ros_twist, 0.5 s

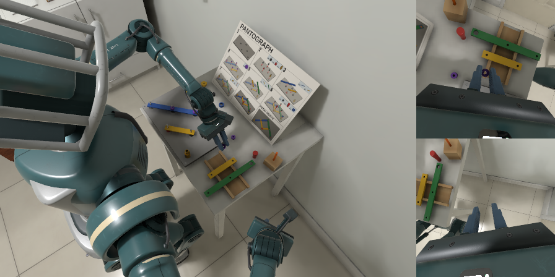R 346 -367 114, 46 21 -86, 43 -91 1, 27. L 406 -41 75, 7 -50 -86, -99 -13 -1, 17. Base. Camera 119 -406 928, 26 43 -87, 82 -57 -4

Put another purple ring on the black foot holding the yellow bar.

right_twist: {linear: {x: 0.000, y: 0.000, z: 0.000}, angular: {x: 0.00, y: 0.00, z: 0.00}}
right_gripper: {position: 0.027}
left_twist: {linear: {x: -0.093, y: 0.264, z: 0.014}, angular: {x: 0.00, y: 0.00, z: 0.22}}
left_gripper: {position: 0.013}
cmd_vel: {linear: {x: 0.000, y: 0.000}, angular: {z: 0.000}}
